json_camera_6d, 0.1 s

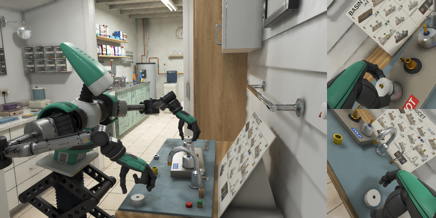R -88 263 890, 3 99 17, 97 -7 23, 65, tips 15 7 124, 24 87 126, 7 87 126, -10 41 66, -21 39 59. L 123 141 1306, 6 98 20, -90 -3 44, 39, tips 15 -18 124, 24 -72 125, 6 -72 125, -10 -43 56, -22 -42 51. Base. Camera 470, -2 -99 -17
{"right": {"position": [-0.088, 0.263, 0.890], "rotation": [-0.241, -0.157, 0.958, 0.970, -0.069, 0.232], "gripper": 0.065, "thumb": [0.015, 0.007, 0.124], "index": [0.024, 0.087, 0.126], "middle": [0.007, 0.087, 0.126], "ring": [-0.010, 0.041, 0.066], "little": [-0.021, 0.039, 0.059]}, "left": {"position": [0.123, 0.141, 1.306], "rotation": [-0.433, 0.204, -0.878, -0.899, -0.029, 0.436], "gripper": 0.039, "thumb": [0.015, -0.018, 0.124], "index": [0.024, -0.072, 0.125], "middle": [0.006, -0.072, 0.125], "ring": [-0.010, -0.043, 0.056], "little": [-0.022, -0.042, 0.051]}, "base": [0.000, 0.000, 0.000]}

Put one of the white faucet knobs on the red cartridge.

{"right": {"position": [-0.088, 0.270, 0.892], "rotation": [-0.241, -0.157, 0.958, 0.970, -0.069, 0.232], "gripper": 0.059, "thumb": [0.015, 0.012, 0.124], "index": [0.024, 0.083, 0.126], "middle": [0.006, 0.082, 0.126], "ring": [-0.010, 0.041, 0.066], "little": [-0.021, 0.039, 0.059]}, "left": {"position": [0.123, 0.142, 1.306], "rotation": [-0.433, 0.204, -0.878, -0.899, -0.029, 0.436], "gripper": 0.024, "thumb": [0.015, -0.024, 0.123], "index": [0.023, -0.069, 0.125], "middle": [0.006, -0.068, 0.124], "ring": [-0.010, -0.043, 0.056], "little": [-0.022, -0.042, 0.051]}, "base": [0.000, 0.000, 0.000]}
